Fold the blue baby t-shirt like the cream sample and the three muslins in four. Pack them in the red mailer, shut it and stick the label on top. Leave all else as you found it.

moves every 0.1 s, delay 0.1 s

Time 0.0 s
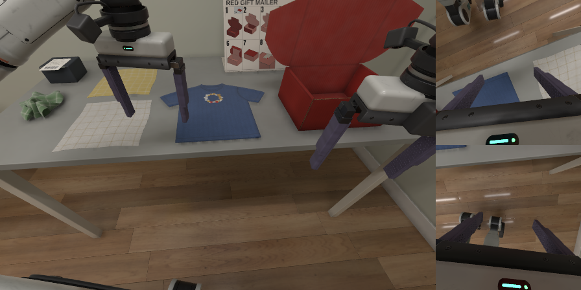C547 R564571299500600500599500485128e621537262 L463567335500600500401500515128e403532303 E508547

hold
E490493
E464477
E431456
E402438
E389429
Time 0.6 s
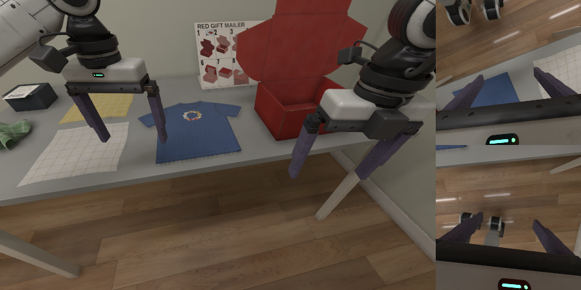C539 R546575311500600500600500509128e610540288 L439570322500600500400500491128e389535277 E495539

E396433
E422450
hold
hold
hold
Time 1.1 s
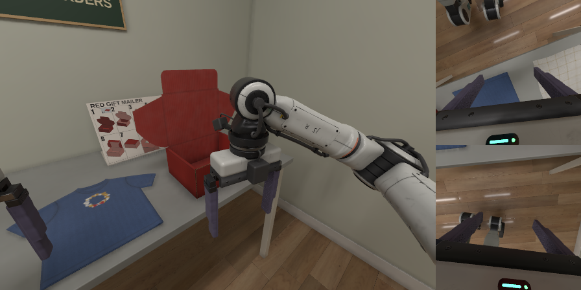C524 R511580321500600500589500546128e579546324 L408576291500600500411500454128e378541230 E473524

hold
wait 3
R500499500 L500499500
R500494500e500494500 L500494500e500494500
R500487500e500487500 L500487500e500487500
R500481500e500481500 L500481500e500482500
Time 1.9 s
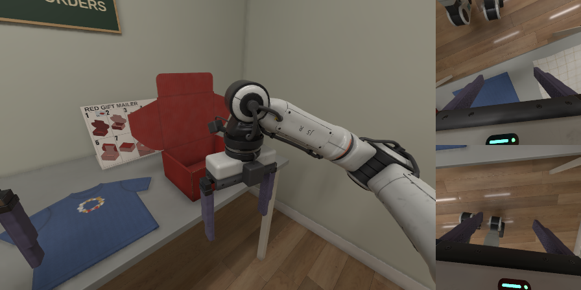C524 R510580321500600500588500547128e578546324 L407576289500600500412500453128e379541228 E472524

R500477500e499479500 L500477500e500479501
R500474500e498477500 L500474500e501477502
R500475500e499476500 L500475500e500476500
R500478500e500477500 L500478500e499476499
R500478500e500478500 L500479500e500478500
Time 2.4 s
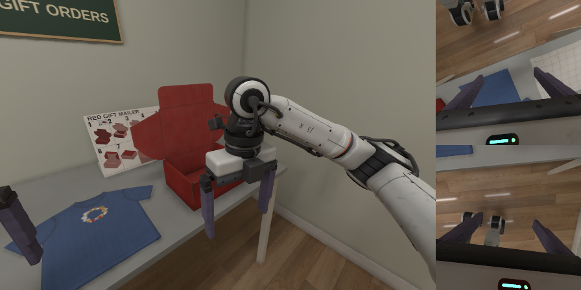C524 R510579321500600500588500547128e577545325 L407574290500600500412500453128e379540229 E472524

R500479500e500479500 L500479500e500479500
R500479500e500479500 L500478500e500479500
R500479500e500478500 L500478500e500478500
R500478500e500478500 L500478500e500478500
R500479500e500479500 L500480500e500479500
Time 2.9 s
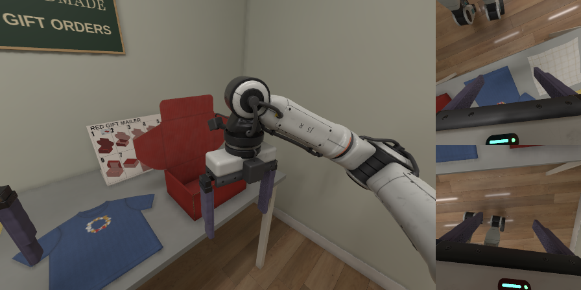C524 R510579321500600500588500547128e577545325 L407574290500600500412500453128e379540229 E472524

R500481500e500480500 L500481500e500480500
R500484500e501482500 L500484500e499482499
R500490500e502486499 L500489500e499486498
R500496500
hold
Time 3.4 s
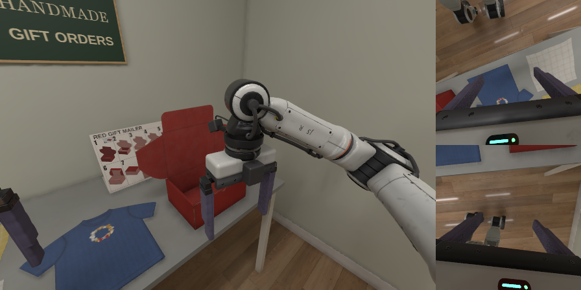C524 R510580321500600500588500547128e578545325 L407576290500600500412500453128e378541228 E472524

hold
hold
hold
E503504
E517524
E540555
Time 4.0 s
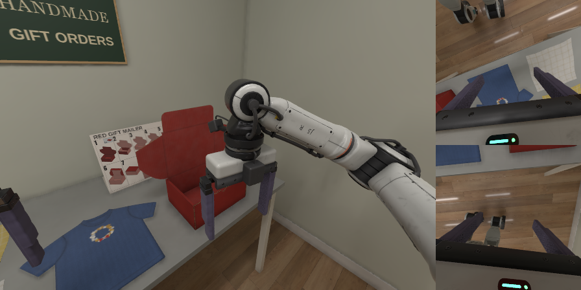C524 R510580321500600500588500547128e578545324 L408575290500600500412500453128e379540228 E472524

E564588
E580609
E583613
E571596
E548564
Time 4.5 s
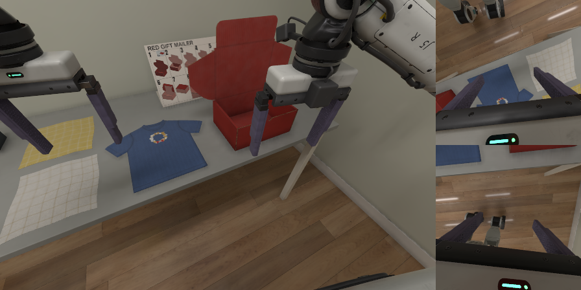C552 R543569315500600500599500512128e608534294 L436565323500600500401500488128e387529276 E493553

hold
hold
hold
hold
hold
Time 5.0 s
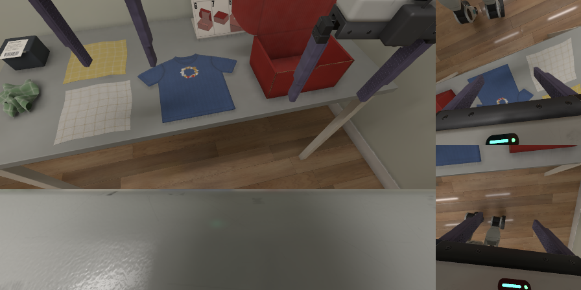C562 R553566312500600500600500500128e615531283 L448562332500600500400500501128e393527292 E500562

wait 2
R499500499
R497502498499500502500
R494504496498500504500
R490505493496501506500
R486506489495502508500e503503496
R482507486494502510500e505504494
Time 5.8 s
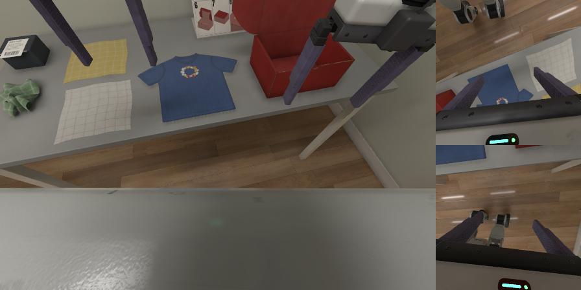C562 R550568309493600496600507499128e615533282 L448562332500600500400500501128e393527292 E500562

R478508483492503512500e506506493
R475507480490504514500e508508491
R472503478489506517500e508507489
R469499475487507518500e509509488
R466495474485509520500e511509485 L500500500
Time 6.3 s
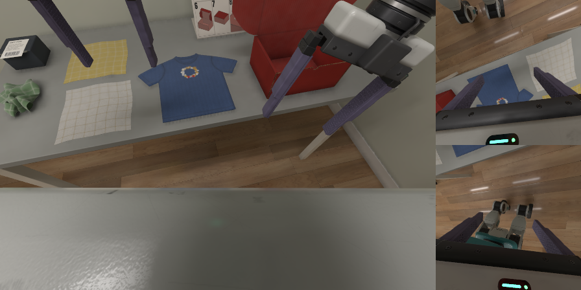C562 R536571299467592481594531487128e619537278 L448562332500600500400500500128e393527292 E500562

R465490475483511521500e512510483
R465483477480513521500e510509484
R465476480478515522500e512509481
R466470486476518523500e512508479
R470466495473521523500e511508478
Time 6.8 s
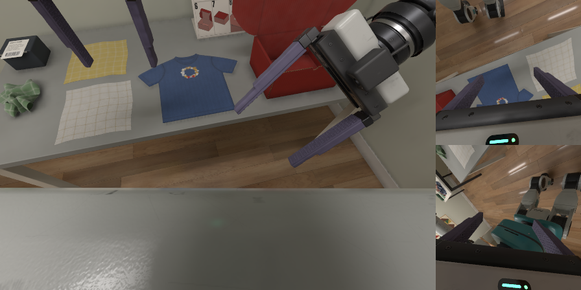C562 R517563286429562466569553451128e624541269 L448563332500600500400500500128e393527292 E500562

R475462506471523522500e511507477
R482460518469526521500e511502476
R491461533467528521500e511500475
R502466550466531521500e511498474
R517474567467535519500e510495473
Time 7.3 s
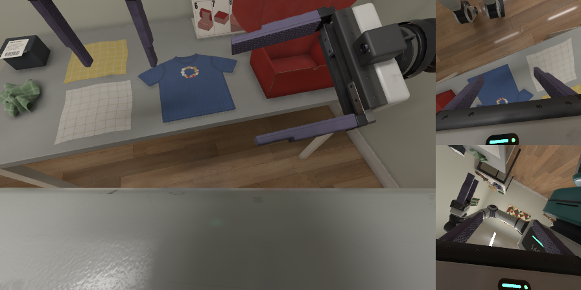C562 R508542296401511488515527405128e630544257 L448562332500600500400500501128e393527292 E500562

R535484580468538517500e509491473
R553494587471539515500e508488475
R571505588475540512500e507489475
R587511583478540509500e506487476
R600515573480539507500e505485477
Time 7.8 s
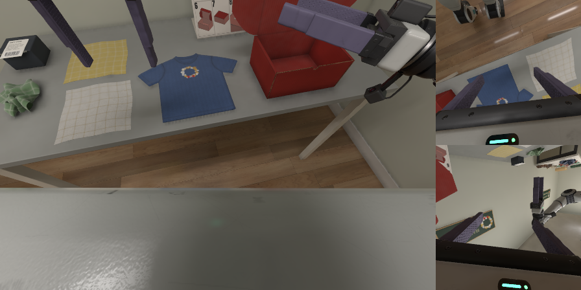C562 R540539344422497562442466425128e636537240 L448562332500600500400500501128e393527292 E500562

R611516561482539506500
R618519547482538505500
R620520530482536505500
R619520514482534505500e501486479
R613522499482531506500e501490479
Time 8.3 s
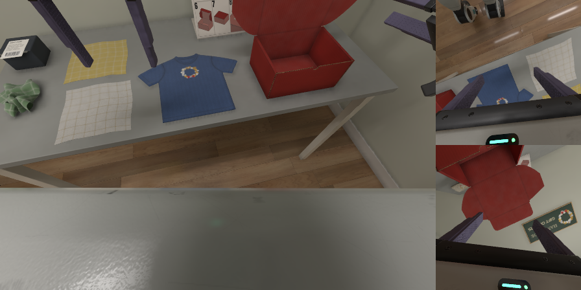C562 R596549365471517594418444485128e637530231 L448562332500600500400500500128e393527292 E500562

R606522485482529508500e499491479
R597520474483527510500e498489479
R584521465483524512500e497489479
R573518461485521513500e497491481
R561515458487519515500e497494483
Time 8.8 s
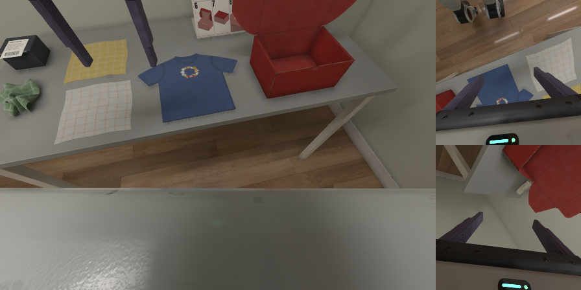C562 R647561352511547588437435543128e636524219 L448562332500600500400500500128e393527292 E500562

R551511457490518516500
R541509457491516516500
R533506459493514517500
R526503463495512517500
R521500467497510516500
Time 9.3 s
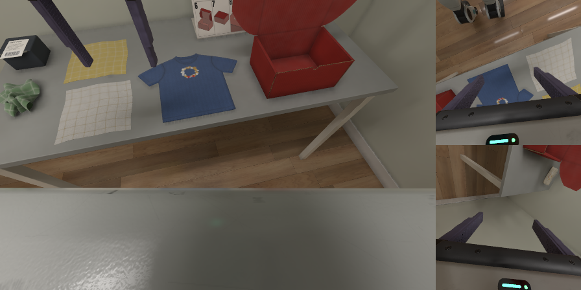C562 R671566329517565574476430568128e634520210 L448562332500600500400500501128e393527292 E500562

R516497471499509514500
R512496474500508513500
R509495477500507512500e496496490
R508495481500505510500e497494494
R506495485501504508500
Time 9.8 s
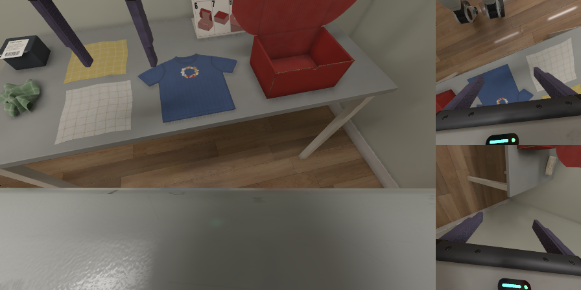C562 R678565315510570571505428570128e632519203 L448562332500600500400500500128e393527292 E500562

R504495489501503507500
R503496492501503505500
R501497495501502503500
R501499497
hold
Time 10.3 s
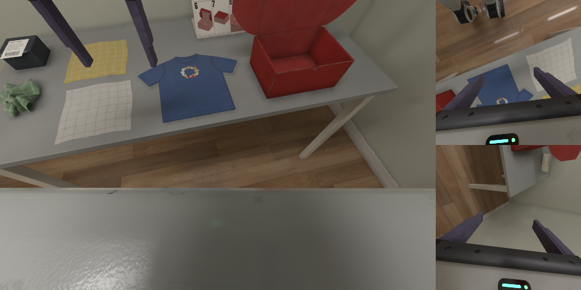C562 R680562310507569572515428568128e631518200 L448562332500600500400500500128e393527292 E500562

R500500500
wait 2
B502500501
B510500504
B522500510
B534500515
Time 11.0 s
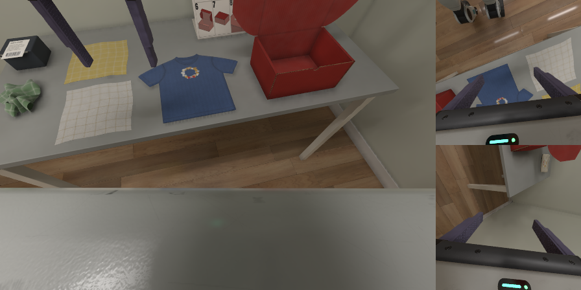C562 R680562310507569572515428568128e630518201 L448562333500600500400500501128e393527292 E500562

B544501519
B553501523
R499500501 L499500500 B559502526
B563502528
B565502529
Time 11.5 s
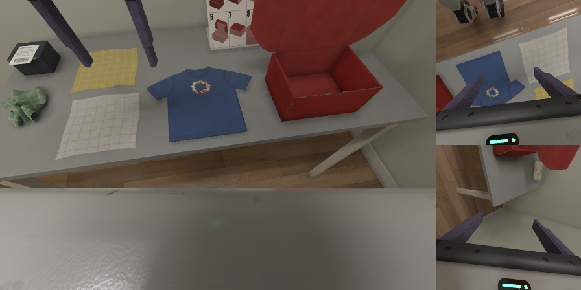C562 R680562310507569572515428568128e630518200 L448562332500600500400500500128e393527292 E500562

B564501529
R500500501 B561501527
R500500500 B555501524
B548501521
B538501517
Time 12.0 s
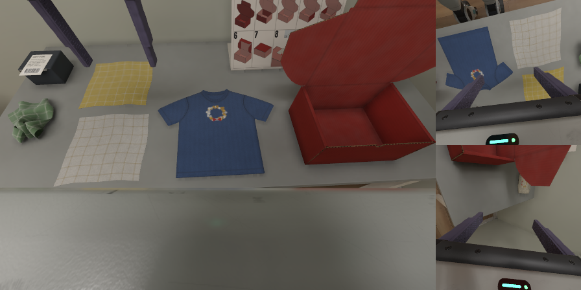C562 R679563310507569572515428568128e631518200 L448562332500600500400500500128e393527291 E500562

R501499497 B528501513
R501499497 B516500507
hold
L501499499
hold
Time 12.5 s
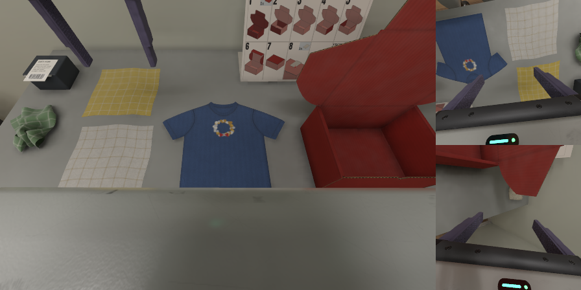C562 R680563309507570572515428568128e631518200 L448562332500600500400500501128e393527291 E500562

hold
hold
hold
hold
R499505497493500501497 L501502500500503500497
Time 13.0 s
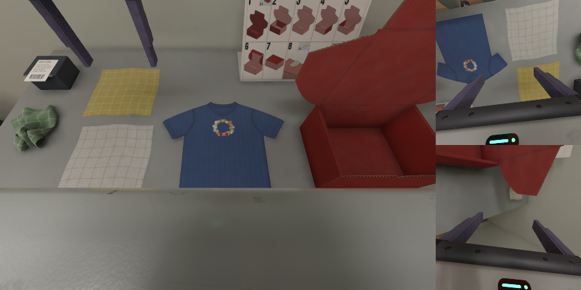C562 R680562309507569572515428568128e630518200 L448562332500600500400500501128e393527292 E500562

R497510495487500501494 L501504500500507499494e498496498
R495512494484500501500 L501505500500508499500e495495496
R492510495484500502491 L501504500500508499490e498495498
R490509495484500502500 L502505500500508499500e499497499
R488511495484500502497 L502505501501508499500e499498499
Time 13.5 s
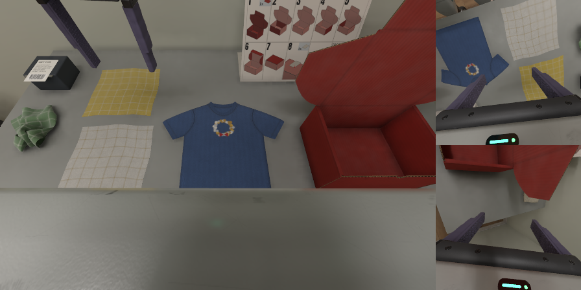C562 R676568307504586550517450585119e633516210 L449564332501600500401501514118e392525291 E500562

R487509495485500501500 L502504501501508499500e499497499
R484509495485499501497 L502505500500508499496e498497498
R483508496484499502500 L502505500500508500500e498496498
R482507497484500502497 L502505501500508500497e498496498
R482506498484500502500 L503505501500508499500e499498499
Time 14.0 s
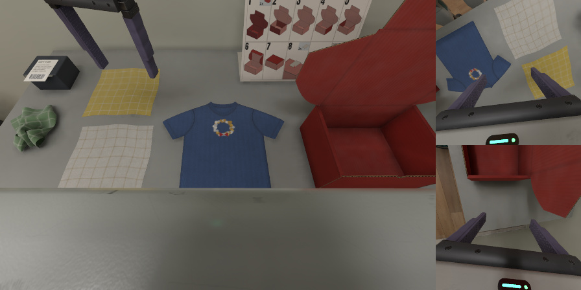C562 R668572304501597523517477596110e636520222 L450567333502600500404502530111e391523290 E500562

R481505497485500501496 L502505501500508499500e498497498
R478505497490499501500 L502505501501508499500e499499499
R475503498496498500497 L503505501501508499495
R470502497498497500500 L503505500500508499500
R465503498499497500496 L503505501500508499497
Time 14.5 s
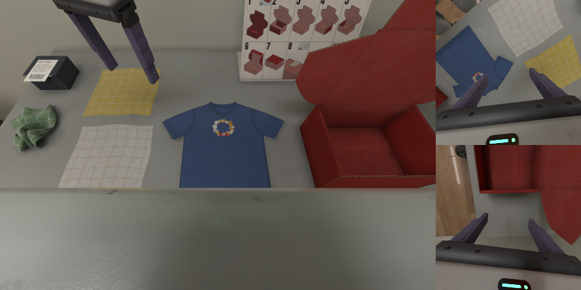C562 R655574303500600507515493599103e637524227 L451570333504600500410504544106e391524290 E500562

R461503499499497501500 L503506501500507500500
R457502498498497501496 L503506501500507500497
R454501498498497500500 L503506501501508499500
R451501499499497501496 L503506501501508499496
R449501499499497501500 L503506501500508499500
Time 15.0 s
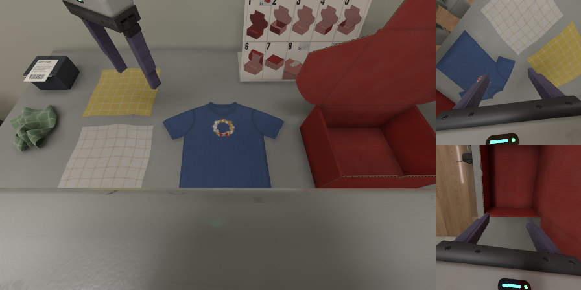C562 R634575302501600505510495599091e636522225 L453573334505600500417504555096e391525290 E500562

R448502499499497501497 L503506501500508499496
R447503500498497501500 L503506501501508499500
R447502500498497501496 L503506501501508499496
R449502500498497501500 L504506502501508499500
R450502499498497501496e492529539 L504506502501508499496
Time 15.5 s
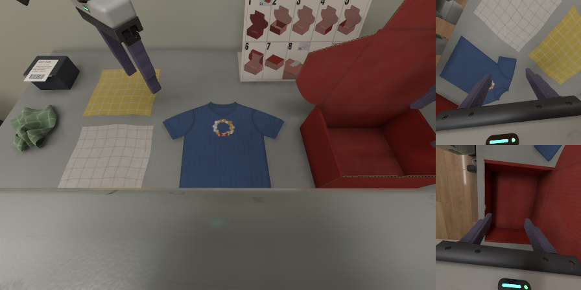C562 R605576302501600502504498600084e637532235 L454576334507600500426505568088e392527290 E500562

R452503499498497501500e491517536 L504507502501508499500
R454503500499497500497e491508533 L504507502501508498496
R456504501499498499500e487503537 L504507502501508498500
R457504500499499497496e486498537 L504506503501507499496
R458506500500500496500e484493537 L505507502501507499500
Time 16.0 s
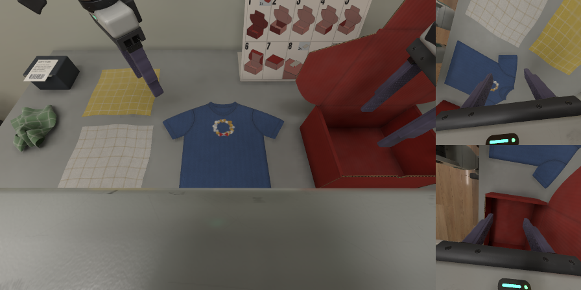C562 R580578302502600500500500600073e631541255 L457580335509600501438505578076e392529291 E500562

R459507501500500496497e482490537 L505507502501508499496
R460507501500500496500e478489538 L504507503501508499500
R459508501500500497497e476488536 L505507503501508499496
R459509501500500497500e471486536 L505507502500508499500
R460509502500500496496e469484535 L505507503501508499496e502501502
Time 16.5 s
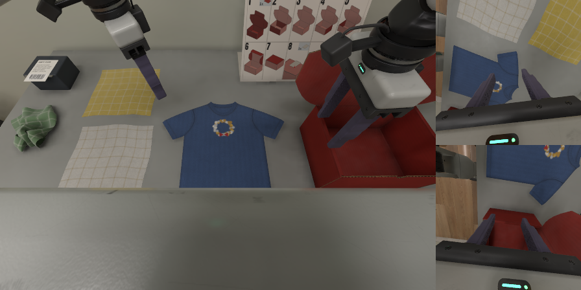C562 R558582302511599500500500600067e620537276 L459584337511599501450505587068e393532292 E500562

R461510502500500496500e466482533 L506508503501508498500e502504502
R461511502500500496497e463482530 L506507503501508498496
R461511502500500497500e462479526 L505507503501508499500
R464510502500500497500e461480522 L505507503501507499500
R478506502e475487512 L503504502501504499500
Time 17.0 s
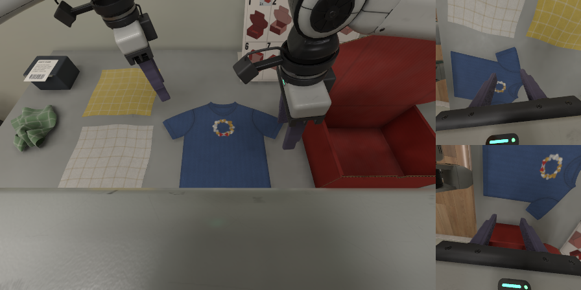C562 R537588303520598500500500600060e600526294 L462588338513599500464505593060e395533293 E500562

R492502501 L501502501500502500500
hold
hold
R492508515500500498497e484493506 L504506504501503499497
R483517530500500495504e468493513 L509512508502507498504
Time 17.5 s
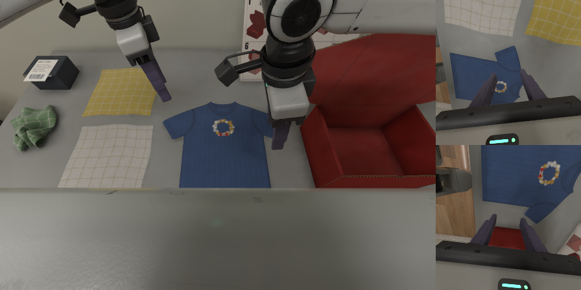C562 R532589304521598500500500600060e594523297 L463589339514599500467505594060e395534293 E500562

R481520535500500494500e464501514 L510516509502509498500
R483519534501499495496 L510516509502509498490
R486518532501499495500 L510516508502509498500
R488519531501500495497 L509516508502509498500
R490519530501500495500 L509516507502509498496
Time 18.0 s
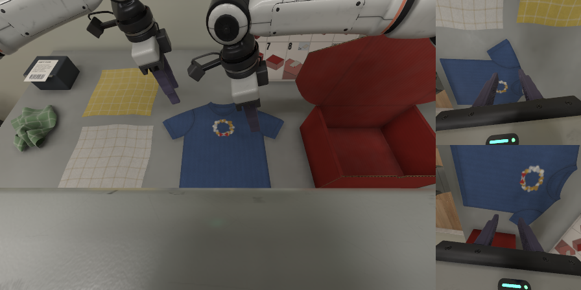C562 R524599322532595499500501600047e576524304 L468597344517598500484503599050e399538295 E500562

R492518528501499495497 L509516506502509498494
R495517526502499495500 L508516506502509498500
R497517524501500495500 L507517505502508499500
R501517524501500497500 L507518504501505499500
R504517523 L507519504
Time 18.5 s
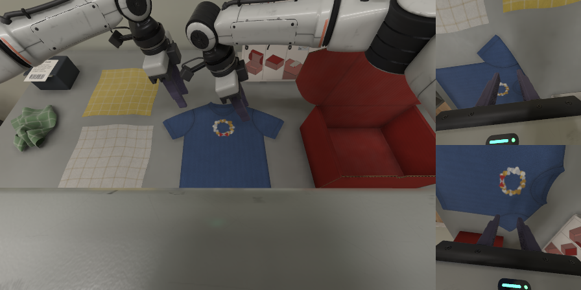C562 R521610338541591499501501600044e559532306 L473608347521598500500500600044e404544297 E500562

R508517523 L508520504
R511517522501500500497 L507521504501500500497
R512516520e496506500 L506521503
R511515517500499500496 L505519503500499500506
R509513513501499501506 L504517502
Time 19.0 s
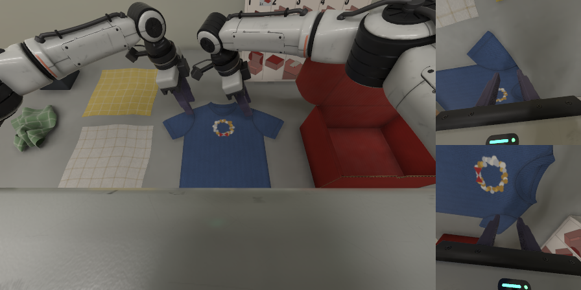C562 R526618348541591499501500600041e557536306 L477618349521598500501500600040e407548298 E500562

R507512509 L503514501
R505511505 L502512500
R502510503 L500510500
R500509501500500500500 L499509501
R501508501 L500508500
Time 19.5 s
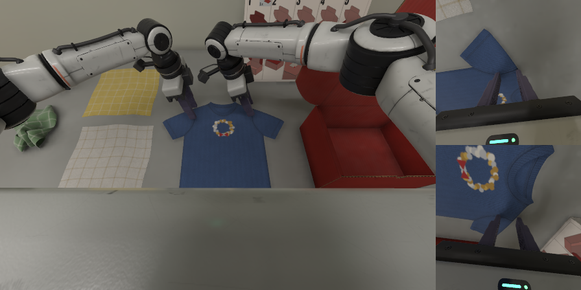C562 R528624352540592500500500600040e556540305 L478625349521598500500500600040e409552298 E500562

R501506501 L500506499
R500504500 L500505500e500498501
R500503500
R500503500 L500502500
R500502500 L500502500
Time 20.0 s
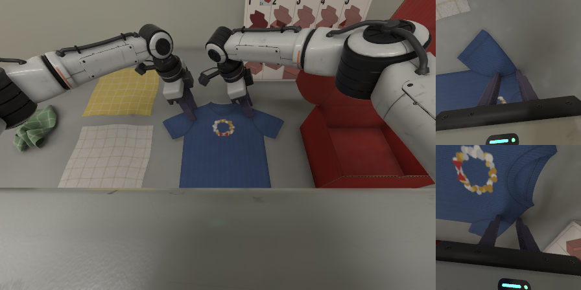C562 R529627352540591500500500600040e556542305 L478627349521598500500500600040e410552298 E500562

R500502500
hold
hold
R500502500500500500493 L500502500500500500493
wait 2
R500502500500500500504
hold
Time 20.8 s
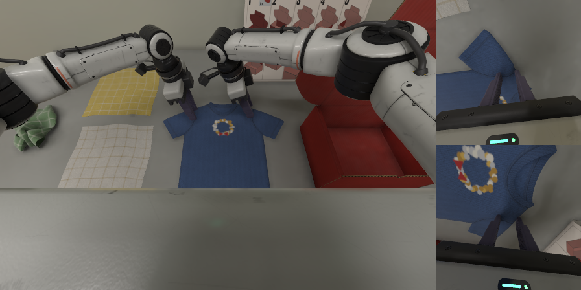C562 R529627352540591500500500600033e555542305 L478627349521598500500500600033e410552298 E500562

hold
R500502500500500500495 L500502500500500500496
hold
hold
hold
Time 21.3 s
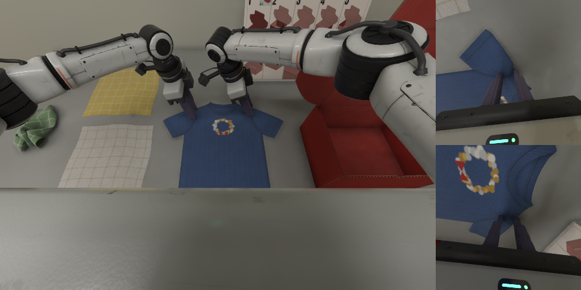C562 R529627352541591500500500600029e555542305 L478627349521598500500500600029e410552298 E500562

hold
hold
R500502500500500500495 L500502501500500500494
hold
hold
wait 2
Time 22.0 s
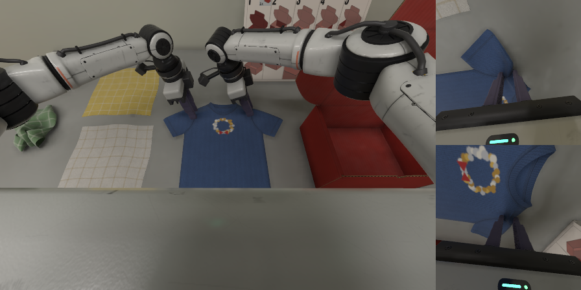C562 R529627352541591500500500600024e555542305 L478627349521598500500500600023e410552298 E500562

hold
R500502501500500500494 L499502500500500500496
hold
R500502500
hold
hold
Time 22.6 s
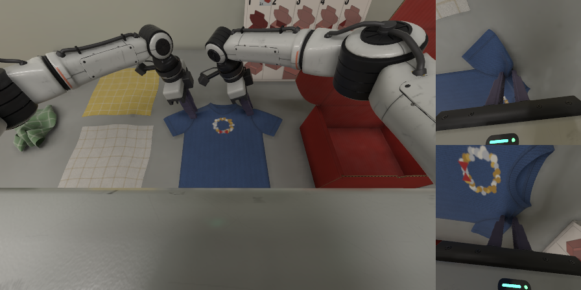C562 R529627352541591500500500600018e555542305 L478627349521598500500500600019e410552298 E500562

hold
R500502500500500500496 L499502500500500501494
hold
hold
L500502500500500500500
hold
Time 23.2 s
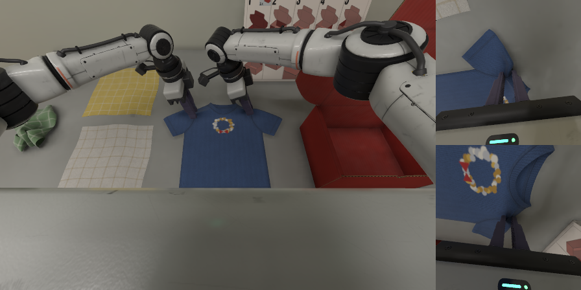C562 R529627352541591500500500600014e555542305 L478627349521598500500500600014e410552298 E500562

hold
R500502500500500500495 L499502501500500500496
hold
R500502500500500500495
L499502500
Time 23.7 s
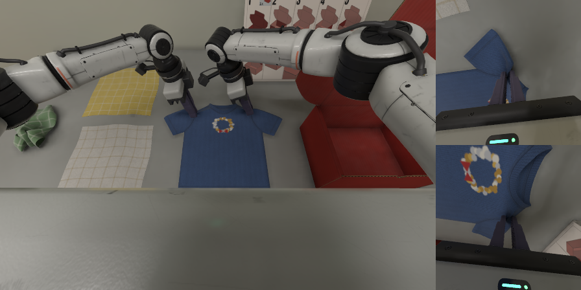C562 R529627352541591500500500600011e555542305 L478627349521598500500500600010e410552298 E500562

R500502500500500500497 L499502500500500500497
hold
R500502500500500500503 L499502500500500500503
R500502500500500500495 L499502500500500501495
hold
hold
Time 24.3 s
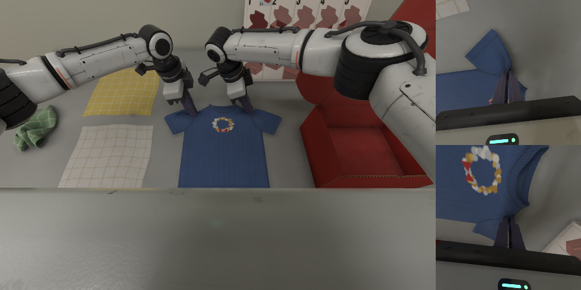C562 R529627352541591500500500600005e555542305 L478627349521598500500500600004e410552298 E500562

L499502500500500500500
hold
hold
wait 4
R499499500 L498498500
R497494500501500500500 L496495501501499500500
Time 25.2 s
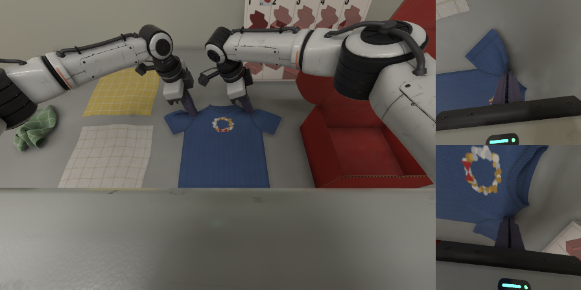C562 R529627352541591500500500600002e555542305 L478627349521598500500500600003e410552298 E500562

R496490501501499500500 L496491501
R496488501501499500500 L496488501501500500500
R495487501 L496487501501500500500
R495486502501500500500 L495487502501499500500
R495485503 L495487502501499500500
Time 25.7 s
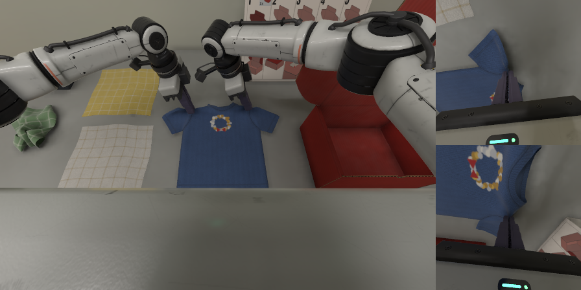C562 R526622352541591502499498600002e555539305 L476622349521598502500498600003e407550297 E500562

R495485503502499500500 L495485502502500501500
R494483503503499500500e501486500 L495484502503499501500
R494481503505498501500 L494482502504498501500
R493479503505498501500 L493480502505498501500
R493477504505499501500 L492478503505499501500e488486495
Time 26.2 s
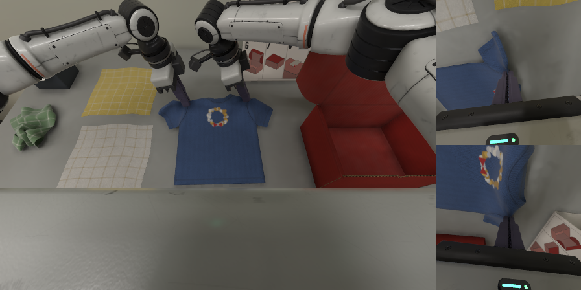C562 R523611354540591509496492600002e556530306 L473612351520598508497492600003e402545296 E500562

R492476505505499501500 L491477504505499501500
R491475506505498501500 L492475504505498501500
R491474506505498501500 L492475504505498501500
R492473506505499501500 L492474505506499501500
R493474506505499501500 L492474504506499501500
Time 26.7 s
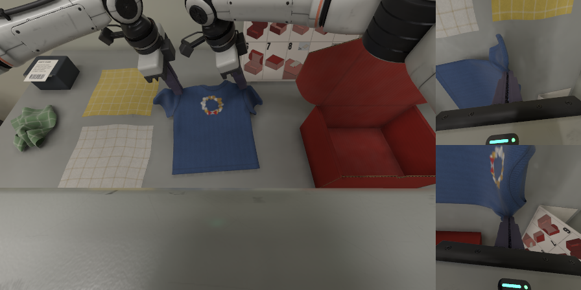C562 R518598357537591519494482598002e556523305 L468599353518597518494482598003e397539294 E500562

R493474507506498501500 L493474504505498502500
R493474507506498501500 L493475505505498502500
R494475506505498501500 L495476505505499501500
R495476506505499501500 L495477504505499501500
R496476506506499501500e501484497 L496477505506498501500
